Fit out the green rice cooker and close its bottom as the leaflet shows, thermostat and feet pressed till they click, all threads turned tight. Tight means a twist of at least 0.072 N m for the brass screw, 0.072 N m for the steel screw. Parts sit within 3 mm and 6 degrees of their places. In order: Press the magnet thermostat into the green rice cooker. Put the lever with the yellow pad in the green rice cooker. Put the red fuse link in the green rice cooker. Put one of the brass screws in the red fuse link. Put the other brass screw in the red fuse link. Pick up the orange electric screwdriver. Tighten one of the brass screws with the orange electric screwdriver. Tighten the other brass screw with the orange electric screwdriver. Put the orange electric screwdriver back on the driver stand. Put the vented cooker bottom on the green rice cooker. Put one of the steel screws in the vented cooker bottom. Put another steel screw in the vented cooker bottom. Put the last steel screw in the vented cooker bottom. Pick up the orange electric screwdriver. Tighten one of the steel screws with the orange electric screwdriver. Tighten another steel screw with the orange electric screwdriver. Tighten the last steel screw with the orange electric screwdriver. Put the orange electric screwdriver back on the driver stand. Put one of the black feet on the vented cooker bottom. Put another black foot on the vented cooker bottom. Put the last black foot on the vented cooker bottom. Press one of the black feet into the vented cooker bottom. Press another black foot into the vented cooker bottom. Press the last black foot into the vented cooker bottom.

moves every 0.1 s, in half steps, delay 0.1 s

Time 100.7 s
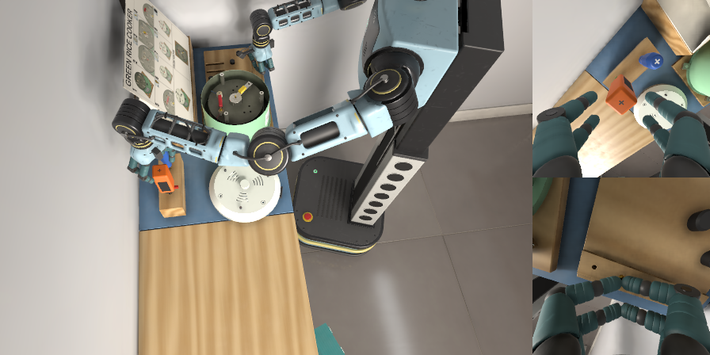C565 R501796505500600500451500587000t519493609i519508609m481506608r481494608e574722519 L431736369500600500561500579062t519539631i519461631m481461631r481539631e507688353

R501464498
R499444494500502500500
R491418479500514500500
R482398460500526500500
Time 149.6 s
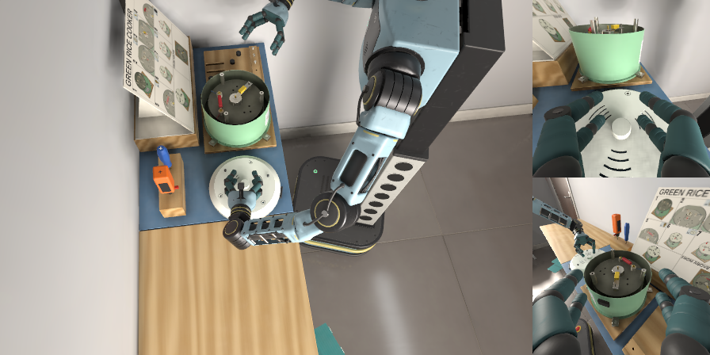C565 R500738481449538423417500555099t519442631i519558631m481558631r481442631e604724517 L489781380504535593600500496045t519531631i519469631m481470631r481531631e544711328

L500514500m500500501
L502514501m500499500
L501514498i500501500m500501500r500499500
L503514500t500499500
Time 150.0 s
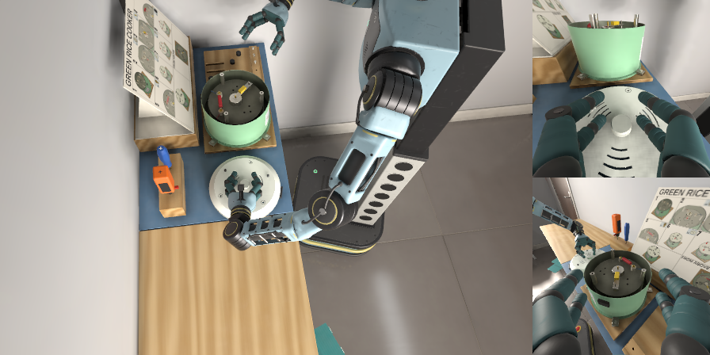C565 R500738481449538423417500555099t519442631i519558631m481558631r481442631e604724517 L489783380504535593600500496043t519530631i519470631m481471632r481530631e543712330

L502514501
L502510501
hold
L503498500
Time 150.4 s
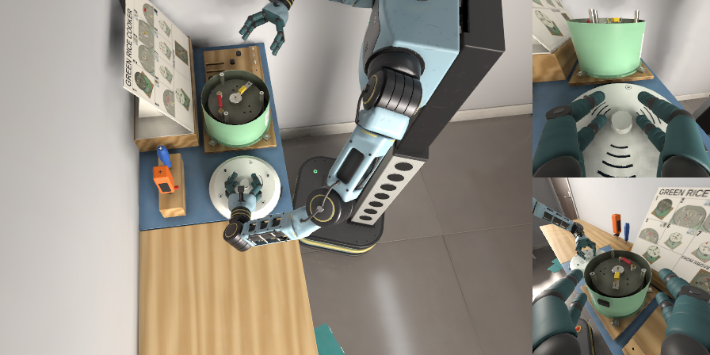C565 R500738481449538423417500555099t519442631i519558631m481558631r481442631e604724517 L488785380503535594600500496042t519529631i519471631m481472631r481529631e542713332

hold
Lr500499500
Lm500500499
hold
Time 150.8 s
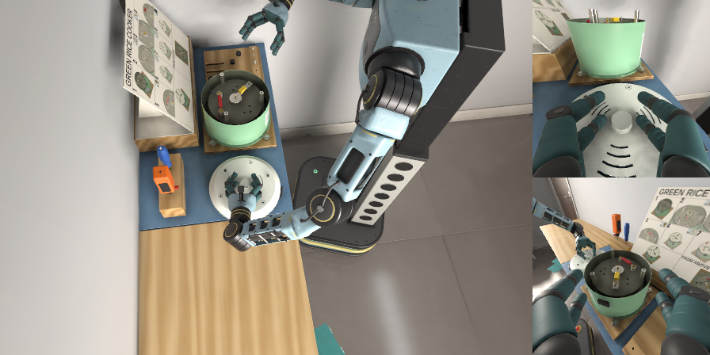C565 R500738481449538423417500555099t519442631i519558631m481558631r481442631e604724517 L488785380504535593600500496042t519529631i519471631m481472631r481529631e543713332

hold
Lt500495500i500505500m500505500r500495500
Lm500504500
Lt500495500i500505500m500504501r500495500
Lt500495500i500505500m500504500r500495500
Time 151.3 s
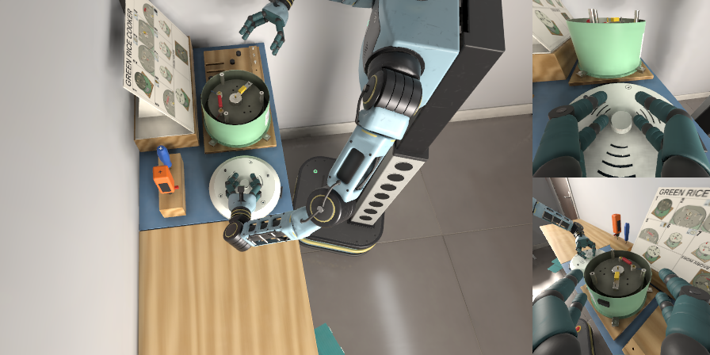C565 R500738481449538423417500555099t519442631i519558631m481558631r481442631e604724517 L489785380504536593600500496034t519525631i519474631m481475631r481525631e543713332

Lt500495500i500505500m500504500r500495500
Lt500499500i500501500m500501500r500499500
Lt500497498i500505498m500506498r500494498
Lt500494497i500510496m500511496r500488496
